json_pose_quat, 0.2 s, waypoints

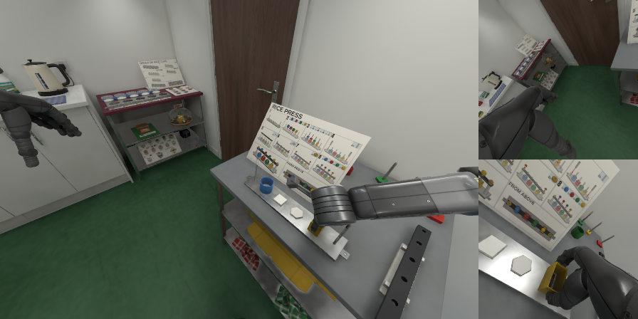R 381 -296 56, 0 -1 -100, 56 -83 1, 52, tips 15 13 124, 24 80 126, 7 80 125, -10 43 56, -22 41 51. L 472 370 324, 0 0 -100, -100 0 0, 96, tips 15 12 123, 21 -106 124, 4 -106 125, -13 -107 122, -28 -104 102. Base. Head -6 33. Camera 134 -8 525, 78 -8 -62, -10 -100 1
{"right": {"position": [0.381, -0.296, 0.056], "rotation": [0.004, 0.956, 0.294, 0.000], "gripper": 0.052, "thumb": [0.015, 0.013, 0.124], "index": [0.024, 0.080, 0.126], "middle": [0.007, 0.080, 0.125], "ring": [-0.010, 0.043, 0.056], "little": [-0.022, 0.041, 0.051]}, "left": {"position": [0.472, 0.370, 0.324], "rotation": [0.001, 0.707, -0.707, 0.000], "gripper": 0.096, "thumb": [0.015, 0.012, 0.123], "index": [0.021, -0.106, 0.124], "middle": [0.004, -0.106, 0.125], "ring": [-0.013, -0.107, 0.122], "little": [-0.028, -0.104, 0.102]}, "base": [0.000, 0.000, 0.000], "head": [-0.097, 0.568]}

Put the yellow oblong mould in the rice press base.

{"right": {"position": [0.381, -0.295, 0.049], "rotation": [0.005, 0.956, 0.294, 0.004], "gripper": 0.038, "thumb": [0.016, 0.026, 0.122], "index": [0.023, 0.074, 0.125], "middle": [0.007, 0.073, 0.124], "ring": [-0.010, 0.042, 0.056]}}
